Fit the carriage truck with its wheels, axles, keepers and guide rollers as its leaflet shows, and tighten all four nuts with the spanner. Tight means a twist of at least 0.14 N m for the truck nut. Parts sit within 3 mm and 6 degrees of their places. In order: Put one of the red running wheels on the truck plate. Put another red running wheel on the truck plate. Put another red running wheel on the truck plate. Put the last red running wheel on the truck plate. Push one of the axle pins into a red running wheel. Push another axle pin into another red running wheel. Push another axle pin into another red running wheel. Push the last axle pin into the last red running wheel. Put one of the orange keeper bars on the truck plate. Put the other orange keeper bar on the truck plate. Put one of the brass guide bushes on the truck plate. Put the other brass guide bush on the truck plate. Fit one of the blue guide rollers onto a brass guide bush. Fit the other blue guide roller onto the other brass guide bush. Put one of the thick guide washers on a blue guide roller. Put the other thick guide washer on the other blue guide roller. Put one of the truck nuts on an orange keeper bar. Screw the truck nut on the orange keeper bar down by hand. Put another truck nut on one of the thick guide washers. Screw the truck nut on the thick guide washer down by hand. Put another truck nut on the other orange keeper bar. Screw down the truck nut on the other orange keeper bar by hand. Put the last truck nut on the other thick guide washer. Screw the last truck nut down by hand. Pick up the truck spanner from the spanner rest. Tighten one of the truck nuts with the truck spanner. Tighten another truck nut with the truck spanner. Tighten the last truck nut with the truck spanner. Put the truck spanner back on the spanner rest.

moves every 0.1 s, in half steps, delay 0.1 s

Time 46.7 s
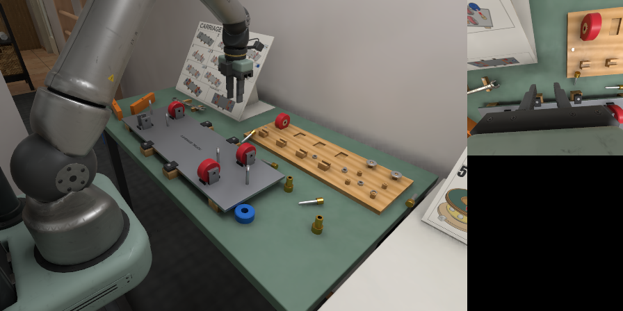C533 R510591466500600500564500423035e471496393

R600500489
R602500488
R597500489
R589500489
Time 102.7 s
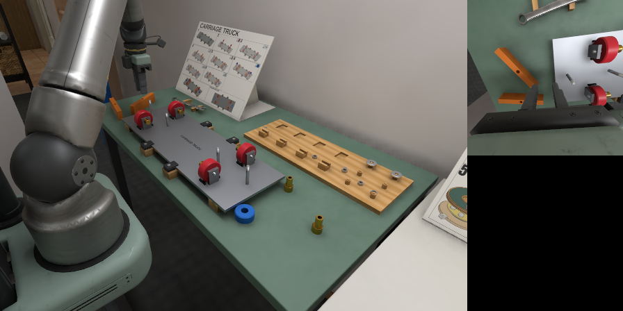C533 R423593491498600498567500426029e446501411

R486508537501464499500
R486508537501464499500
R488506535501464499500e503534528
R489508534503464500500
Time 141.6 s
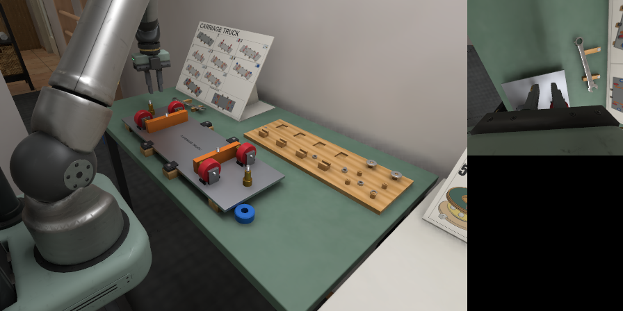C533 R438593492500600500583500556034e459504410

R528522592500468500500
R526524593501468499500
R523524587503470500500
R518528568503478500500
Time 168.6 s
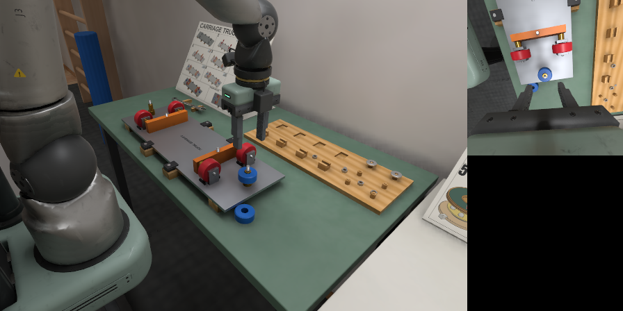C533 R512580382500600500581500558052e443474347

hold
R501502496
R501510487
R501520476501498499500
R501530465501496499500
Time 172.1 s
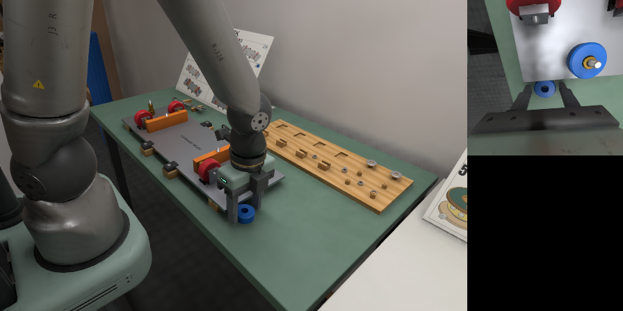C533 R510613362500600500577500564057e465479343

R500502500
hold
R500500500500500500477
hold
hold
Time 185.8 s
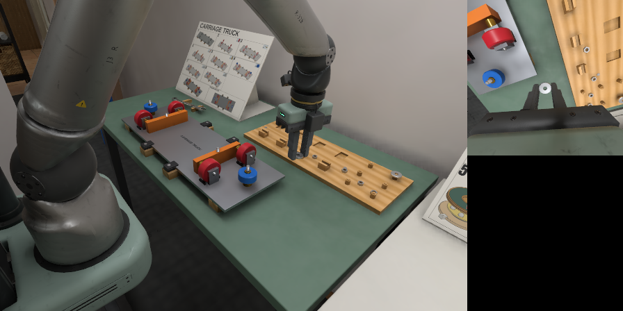C533 R536593389500600500591500541024e478485340

R405482474
R406484475
R423492481
R445500485
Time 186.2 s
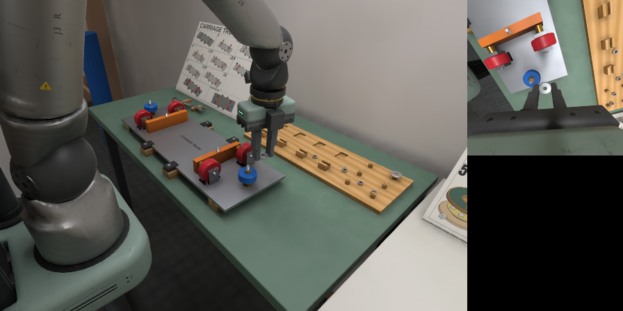C533 R516590384500600500591500541024e457476343

R469512492
R486518497
R497514500
R500504500
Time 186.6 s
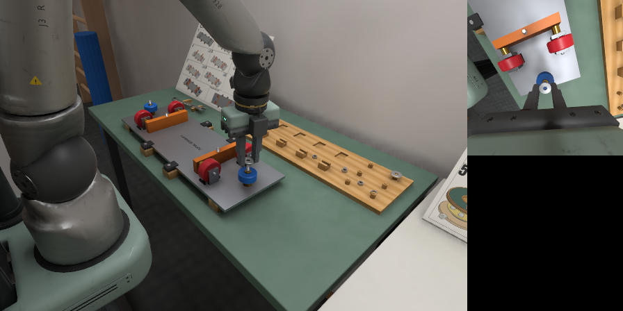C533 R511593382499600500591501542024e455476343

hold
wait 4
R500504500
R501510499
R501514499
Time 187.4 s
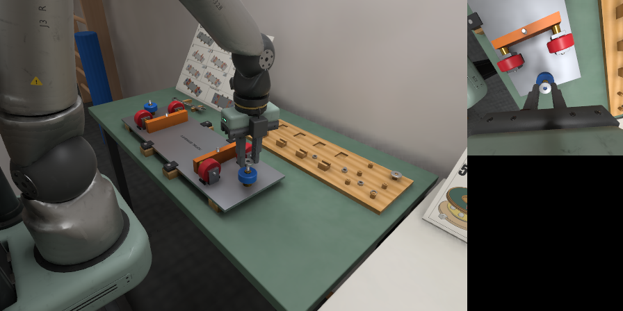C533 R512594382500600500591500542024e456476343

R500516500
R500520500
R500520500
R500514500
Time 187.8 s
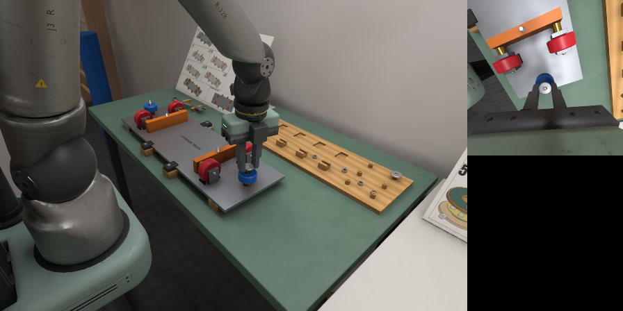C533 R512598382500600500591500542024e460477342

hold
hold
R500502500500500500510
hold
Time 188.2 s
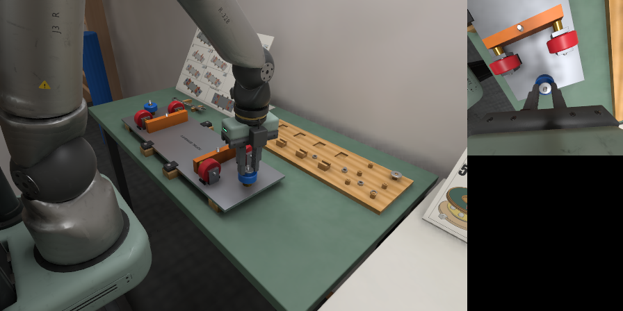C533 R512599382500600500591500542024e460477342

hold
hold
hold
hold
R501482501
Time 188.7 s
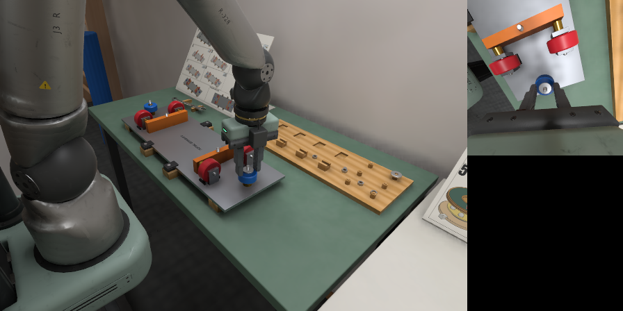C533 R512599382500600500591500542034e460477342

R507468501
R521468501
R541476504e520506486
R567490506
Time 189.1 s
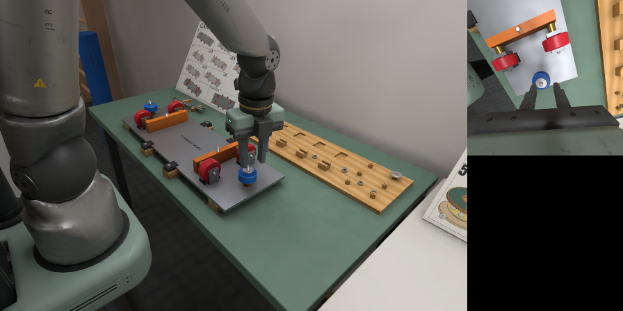C533 R517592383500600500591500542034e459477341

R589502509500500500505
R602508513
R605508513
R608508510
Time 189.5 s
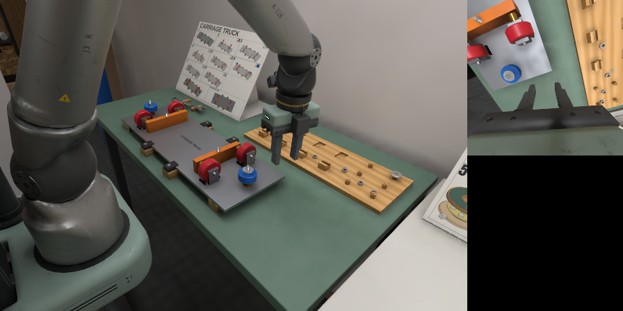C533 R538593385499600500591501542039e479486338

R608508510
R606508512
R606508512
R608508513
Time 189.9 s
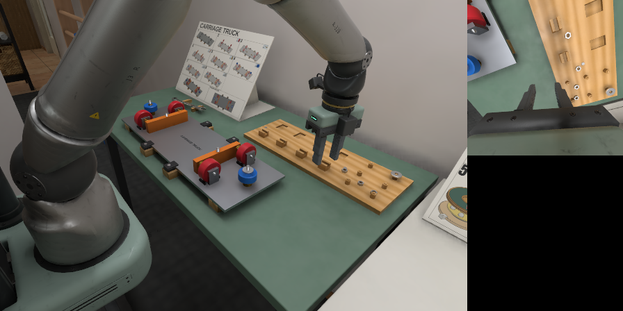C533 R562595388499600500591501542039e496498340

R608508513
R608508513
R606508512
R606508512
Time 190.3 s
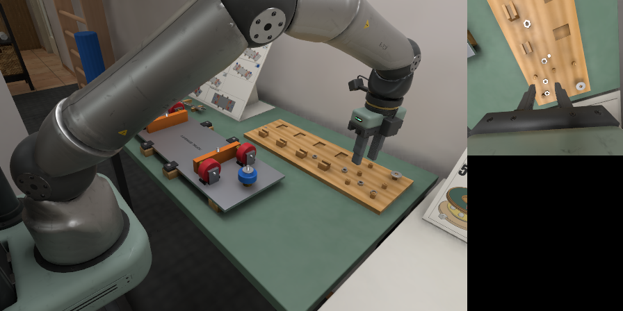C533 R586597391499600500591501542039e511515346

R601508512
R578516509
R552524507
R528530503
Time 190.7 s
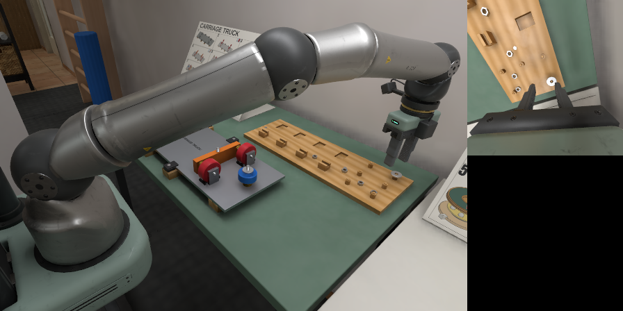C533 R603600393499600500591501541039e521535357

R511530503
R504518501
hold
R500500500
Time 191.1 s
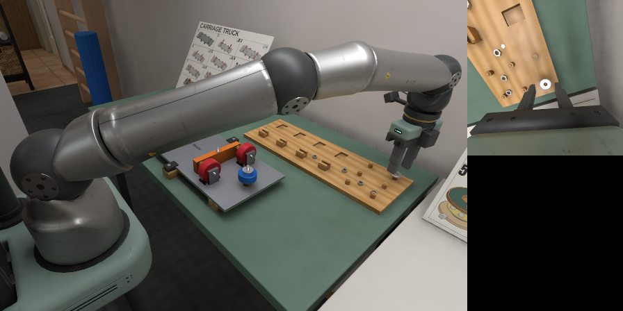C533 R605605393500600500591500542039e522538358

hold
hold
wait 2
R500508500
R501518501
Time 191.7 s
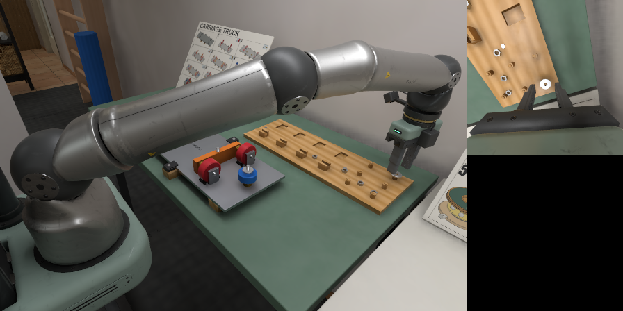C533 R605605393500600500591500542039e522538358

R501522501
R500520500
R499512499
hold
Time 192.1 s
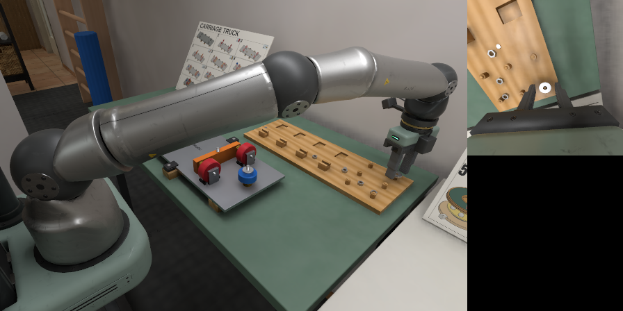C533 R605609393500600500591500542039e523540357

hold
R500500500500500500477
hold
hold
hold
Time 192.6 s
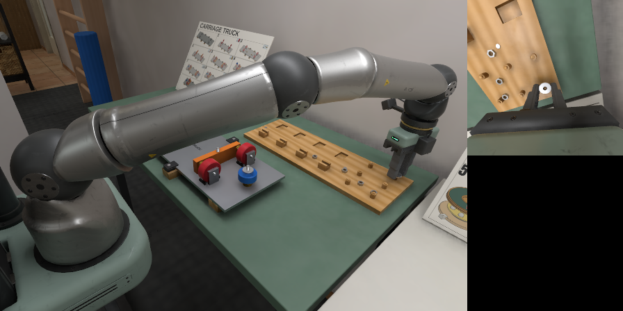C533 R605609393500600500591500542024e523540357

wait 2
R500488500
R499476501
R489470506
R476474513e489466486
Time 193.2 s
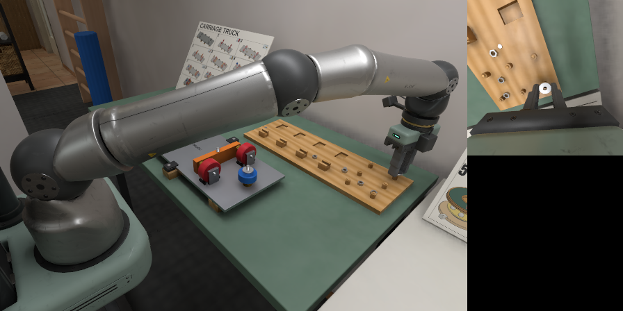C533 R604606393500600500591500542024e522537357

R451480525
R424488538
R409488545
R406490548
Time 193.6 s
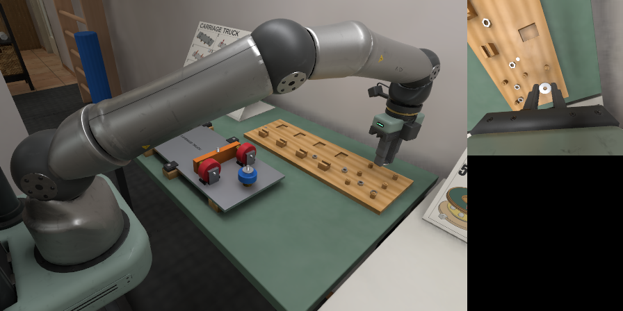C533 R591602400500600500591500542024e515521353

R403492548
R403492548
R403490548
R404490549e462456507
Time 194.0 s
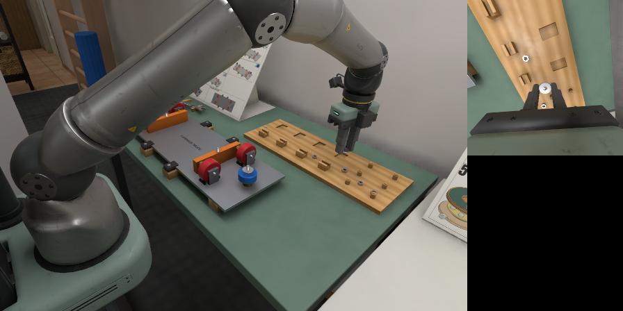C533 R570600410500600500591500542024e505508354

R404490549e463460509
R404492546e463462515
R403492548
R404492549
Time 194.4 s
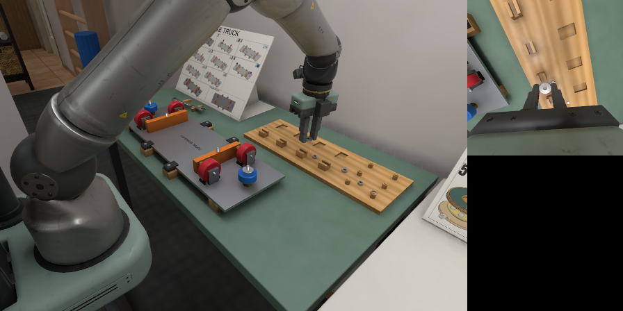C533 R548598421500600500591500542024e497499357

R404490549
R403490548
R403492548
R406492548
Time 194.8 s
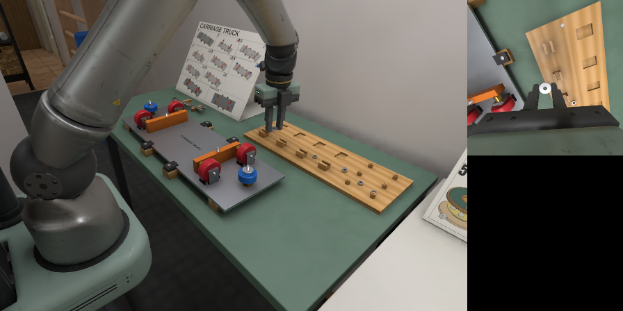C533 R526596432500600500591500542024e488493363

R406490548
R404490549
R403492548e472490526
R403492548e475494526
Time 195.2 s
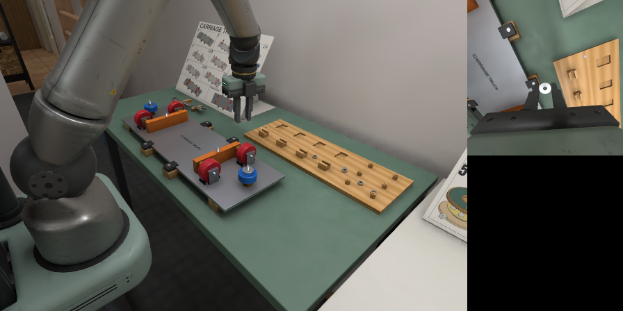C533 R505594442500600500591500542024e480489369

R404492546
R404492549
R404492549
R406492548
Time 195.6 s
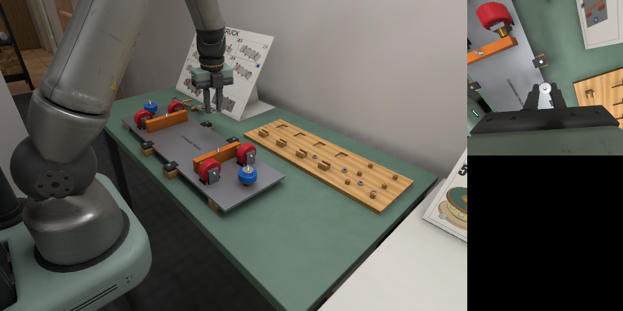C533 R483593453500600500591500542024e474488376

R404490546
R403490548
R403492548
R404492549
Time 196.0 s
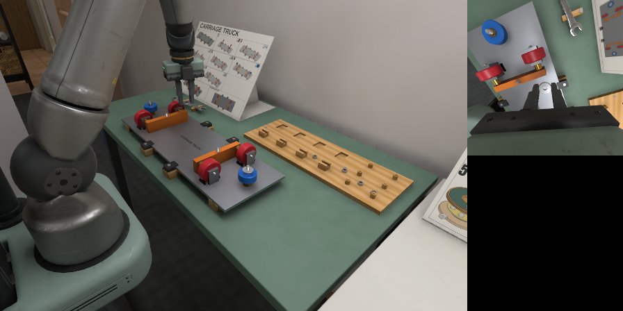C533 R461591463500600500591500542024e467489385

R406492548
R407494546
R420498539e481518543
R439504530e488518535
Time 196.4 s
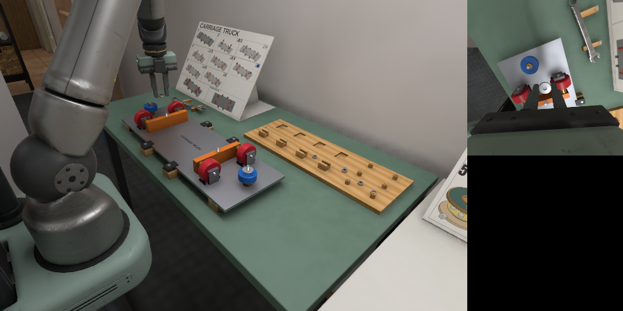C533 R440589473500600500591500542024e461493395

R465516519
R485524507
R496516501
hold
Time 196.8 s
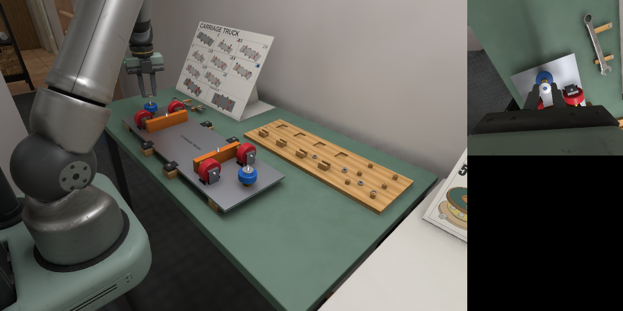C533 R434593477500600500591500542024e460496400

hold
hold
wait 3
R500504500
R499510499
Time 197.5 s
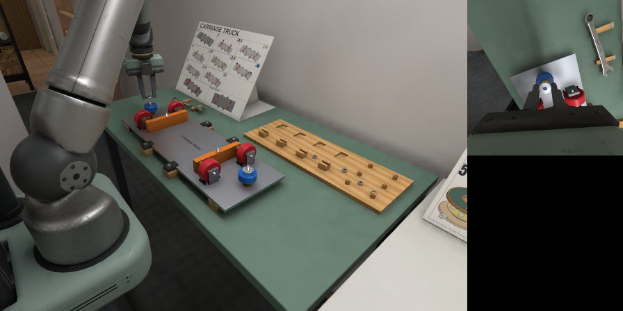C533 R434593477500600500591500542024e460496400

R499514499
R500516500
R501520501
R500522500
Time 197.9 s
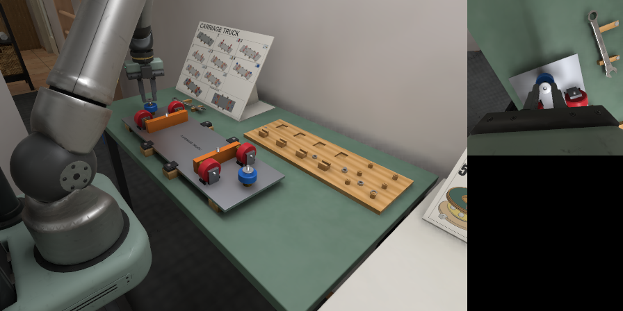C533 R433597477500600500591500542024e460497401

R500514500
hold
hold
R500500500500500500510
hold
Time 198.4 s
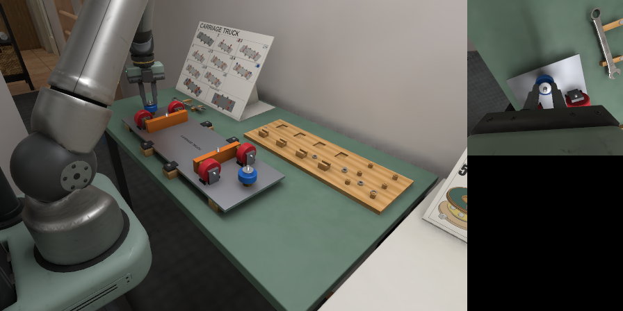C533 R434599477500600500591500542024e461497402

hold
hold
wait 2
R501484499
R506468497
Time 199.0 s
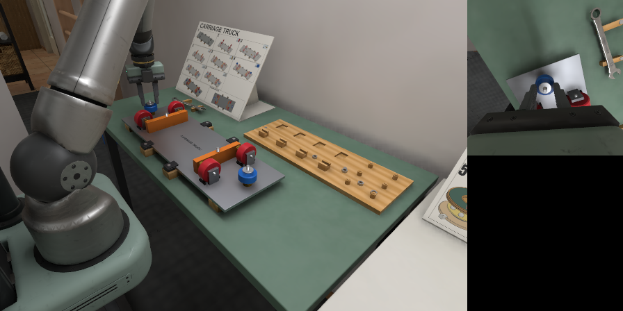C533 R434598477500600500591500542034e460497401

R520466491
R537472483500498500500
R561484470500496500500
R580496461500496500492
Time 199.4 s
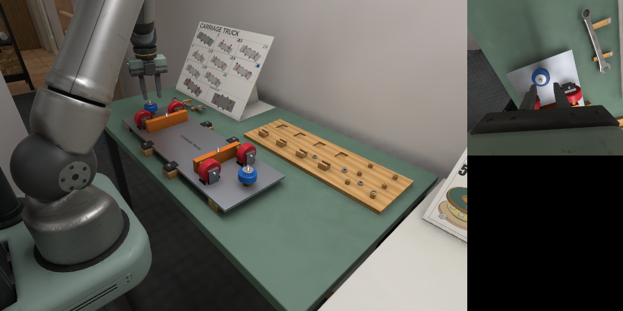C533 R440591474500600500590500543034e463493394

R592502458500496500500
R596502454500496500500
R597502452500494500500e535492453
R596504454500494500500
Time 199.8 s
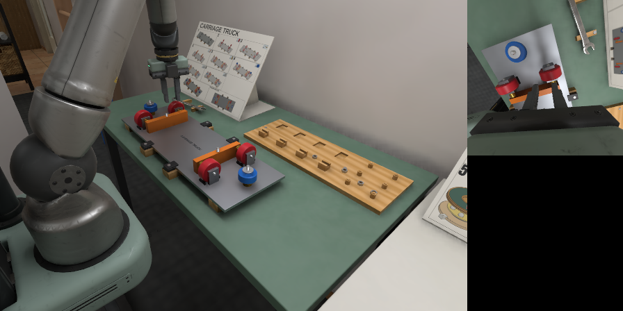C533 R460592464500600501589500546026e470490383

R596506454499496499500
R596506454499496499500
R596506454500494500500
R596506454500494500500
